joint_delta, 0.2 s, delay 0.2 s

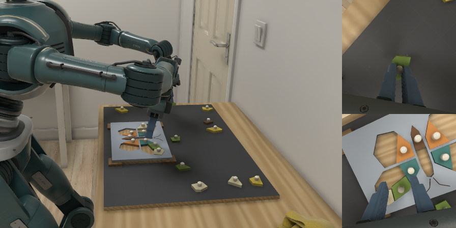R joints 84 23 -96 99 -85 84 -97, 387 -41 80, -21 4 -98, 15 99 1, 36. L joints 70 52 -79 102 -115 86 82, 492 269 70, 17 12 -98, 52 -85 -1, 11. Torso joints 384. Base. Camera 281 -1110 571, 15 92 -37, 99 -14 4

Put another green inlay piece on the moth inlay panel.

R494608520391518477578500 L510508468588531427152489 B500500500
